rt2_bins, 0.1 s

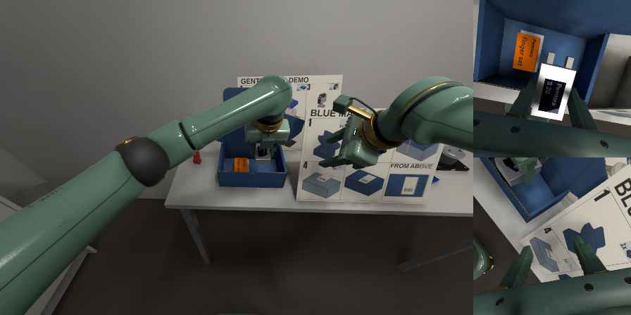R 465 -235 212, 51 18 -84, 82 -40 42, 61. L 532 -79 147, 20 -2 -98, -2 -100 1, 45. Base. Head 0 45. Camera 143 0 511, 71 0 -70, 0 -100 0

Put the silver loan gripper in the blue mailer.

0 128 128 128 128 128 128 114 135 125 120 128 130 130 173 128 128 128 128 128
